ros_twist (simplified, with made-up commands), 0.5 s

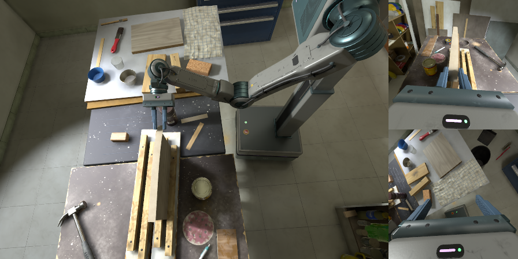R 439 -382 429, 42 9 -90, -28 -93 -23, 110. L 658 422 283, -5 91 -42, 100 6 1, 24. Camera 452 714 959, 10 -39 -92, -99 -7 -8

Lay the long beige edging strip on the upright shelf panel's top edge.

right_twist: {linear: {x: 0.000, y: 0.000, z: 0.000}, angular: {x: 0.00, y: 0.00, z: 0.00}}
right_gripper: {position: 0.110}
left_twist: {linear: {x: 0.020, y: 0.001, z: -0.015}, angular: {x: -0.16, y: -0.06, z: -0.01}}
left_gripper: {position: 0.021}
